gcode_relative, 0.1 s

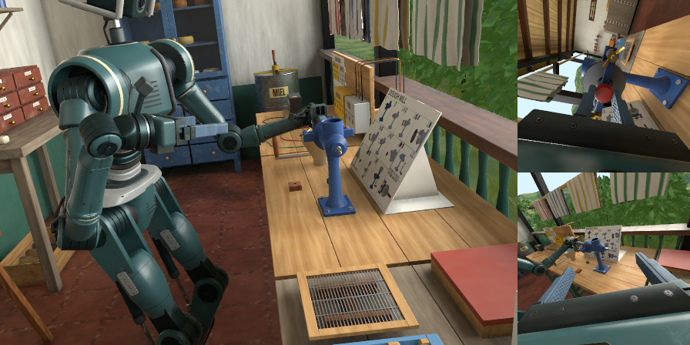R 380 -324 356, 60 79 -14, 80 -60 1, 110. L 545 190 199, 30 -96 -1, 0 1 -100, 30. Base. Camera 739 -1169 560, -28 90 -33, 96 25 -11

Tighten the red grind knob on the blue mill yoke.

T2 G91 G1 X0.0 Y0.0 Z0.0 A0.1 B-0.1 C-0.2 S43.8
